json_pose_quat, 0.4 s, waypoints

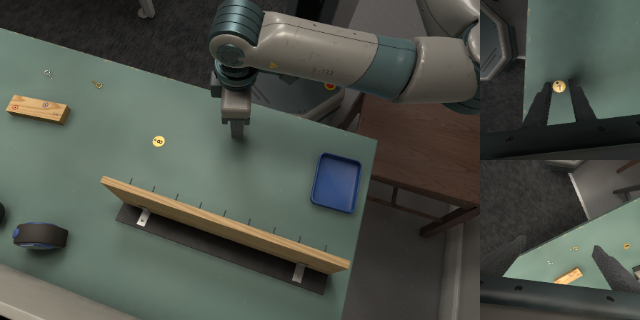R 641 49 220, 0 0 -100, 0 100 0, 128. L 531 389 12, -1 -1 -100, 61 79 -1, 33. Camera 724 662 620, -23 -31 -92, -82 58 1
{"right": {"position": [0.641, 0.049, 0.220], "rotation": [0.001, 0.000, 1.000, -0.001], "gripper": 0.128}, "left": {"position": [0.531, 0.389, 0.012], "rotation": [0.003, -0.323, -0.946, 0.004], "gripper": 0.033}}

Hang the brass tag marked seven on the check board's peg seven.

{"right": {"rotation": [0.001, 0.000, 1.000, 0.000]}, "left": {"position": [0.531, 0.389, 0.008], "rotation": [0.006, -0.323, -0.946, 0.007], "gripper": 0.022}}
